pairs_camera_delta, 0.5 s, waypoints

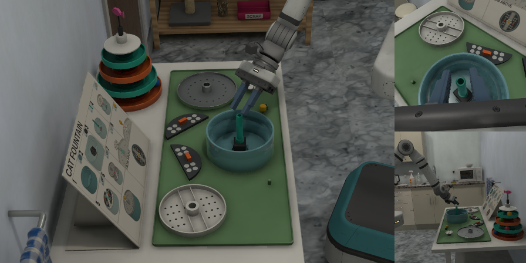R 115 -63 1770, -50 87 -1, -72 -41 56, 28. Camera 1241, -5 -77 -64

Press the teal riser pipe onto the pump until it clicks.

position x=+0 y=+4 z=+3 grip=-28
